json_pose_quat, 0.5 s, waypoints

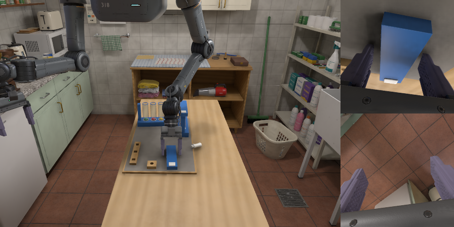R 474 -299 244, 8 12 -99, 94 -34 4, 94. L 234 242 29, 49 11 -87, -21 98 0, 68. Base. Camera 1124 403 687, -88 -16 -45, -19 98 0
{"right": {"position": [0.474, -0.299, 0.244], "rotation": [0.026, -0.815, -0.574, -0.070], "gripper": 0.094}, "left": {"position": [0.234, 0.242, 0.029], "rotation": [0.256, -0.100, 0.961, 0.029], "gripper": 0.068}, "base": [0.000, 0.000, 0.000]}

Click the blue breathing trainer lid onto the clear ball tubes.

{"right": {"position": [0.475, -0.299, 0.244]}, "left": {"gripper": 0.029}}
